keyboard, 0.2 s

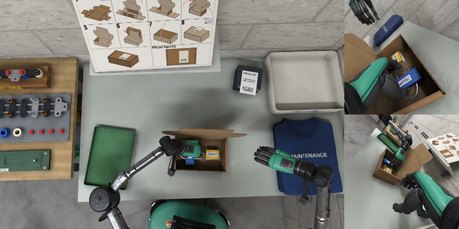R 384 1044 19, -16 97 20, -93 -21 30, 60, tips 15 9 124, 21 84 125, 4 85 125, -13 85 122, -28 87 109. L 87 1168 53, 0 100 0, -100 0 5, 52, tips 15 -13 125, 21 -80 126, 4 -80 126, -13 -81 121, -27 -82 110. Base. Camera 1211, 0 98 20, 100 0 0

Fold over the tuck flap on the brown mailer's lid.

L> a1 r29 x1
